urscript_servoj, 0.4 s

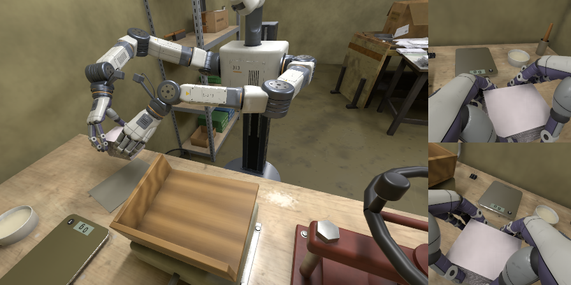R joints -50 130 46 83 122 -42 22, 657 -286 151, -3 34 -94, 100 6 0, 96, tips 16 -13 122, 21 106 124, 4 106 125, -13 107 122, -28 104 103. L joints 92 -4 -83 65 58 -53 97, 654 -240 148, 4 -67 -74, -100 -7 1, 72, tips 15 -4 125, 20 -92 126, 3 -92 125, -13 -92 121, -28 -88 109. Torso joints 597. Base. Camera 983 277 519, -69 -39 -61, -43 90 -8
servoj([-0.8808, 2.2718, 0.8078, 1.4510, 2.1222, -0.7278, 0.3848]) # right
rq_move(0) # right
set_thumb([0.016, -0.013, 0.122]) # right
set_index([0.021, 0.106, 0.124]) # right
set_middle([0.004, 0.106, 0.125]) # right
set_ring([-0.013, 0.107, 0.122]) # right
set_little([-0.028, 0.104, 0.103]) # right
servoj([1.6083, -0.0629, -1.4421, 1.1396, 1.0081, -0.9226, 1.6923]) # left
rq_move(63) # left
set_thumb([0.015, -0.004, 0.125]) # left
set_index([0.020, -0.092, 0.126]) # left
set_middle([0.003, -0.092, 0.125]) # left
set_ring([-0.013, -0.092, 0.121]) # left
set_little([-0.028, -0.088, 0.109]) # left
set_torso([0.597])
set_base([0.000, 0.000, 0.0000])

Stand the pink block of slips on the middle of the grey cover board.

servoj([-0.8333, 2.2629, 0.8760, 1.2856, 2.2103, -0.9223, 0.2492]) # right
set_thumb([0.015, -0.013, 0.123]) # right
set_middle([0.004, 0.107, 0.125]) # right
set_little([-0.028, 0.105, 0.102]) # right
servoj([1.6465, -0.0902, -1.5191, 1.0538, 1.0467, -0.8754, 1.7141]) # left
rq_move(103) # left
set_thumb([0.017, -0.038, 0.120]) # left
set_index([0.020, -0.073, 0.126]) # left
set_middle([0.004, -0.082, 0.124]) # left
set_ring([-0.012, -0.087, 0.121]) # left
set_torso([0.594])
